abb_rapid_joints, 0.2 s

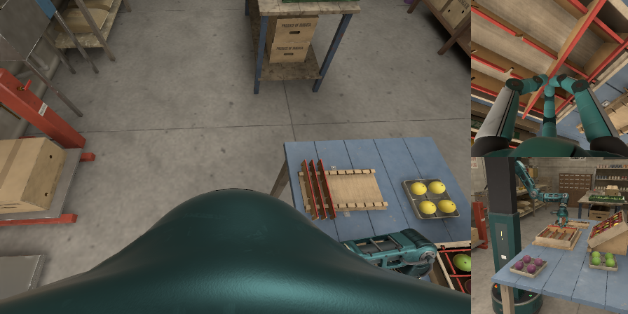R joints 82 25 67 -42 -96 -87, 63 -438 78, -3 0 -100, 100 3 -3, 0, tips 0 -11 152, 6 3 151, -6 3 151. Torso joints 842. Base. Camera 94 -1 868, 47 -1 -88, -1 -100 0
MoveAbsJ [82.1,25.3,66.7,-41.6,-95.6,-86.8], vmax, fine, tool0;
g_MoveTo 0.0;
Set_thumb [0.0,-11.3,152.0];
Set_index [5.8,3.3,150.7];
Set_middle [-5.7,3.3,151.3];
Set_torso [842.3];
Set_base [0.0,0.0,0.0];

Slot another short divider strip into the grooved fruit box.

MoveAbsJ [82.1,25.6,62.8,-41.4,-92.8,-84.3], vmax, fine, tool0;
g_MoveTo 19.0;
Set_thumb [0.0,10.5,138.5];
Set_index [-18.3,-10.1,131.7];
Set_middle [18.4,-11.2,131.2];
